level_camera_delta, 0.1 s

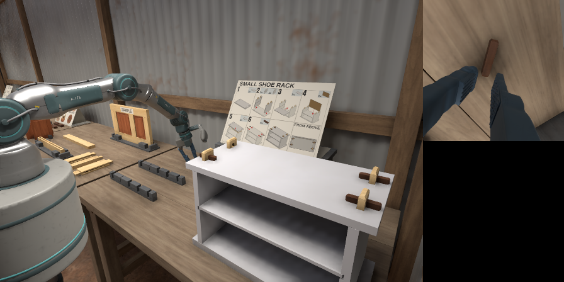R -118 544 1254, 26 96 3, 96 -27 11, 25. Base. Camera 1361, -2 33 94, 100 5 0

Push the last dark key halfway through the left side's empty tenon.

R499504501500500499500 B500500500
